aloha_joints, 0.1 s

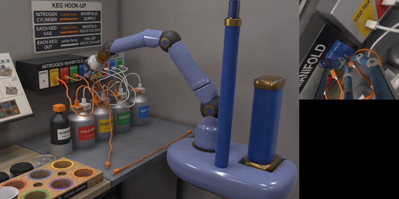R joints -8 33 -4 73 -27 25 -158, 787 11 338, 78 -16 -60, -62 -13 -77, 8, tips 0 -8 143, 13 5 145, -14 4 145. Torso joints 581. Base. Camera -568 1346 702, 56 -79 -26, -81 -58 2
[-0.141, 0.571, -0.074, 1.283, -0.476, 0.436, -2.750, 0.06, 0.000, -0.008, 0.143, 0.013, 0.005, 0.145, -0.014, 0.004, 0.145, 0.581, 0.000, 0.000, 0.000]

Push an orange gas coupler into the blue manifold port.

[-0.138, 0.572, -0.072, 1.279, -0.475, 0.438, -2.753, 0.00, 0.000, -0.001, 0.140, -0.006, -0.003, 0.134, 0.005, -0.003, 0.135, 0.581, 0.000, 0.000, 0.000]
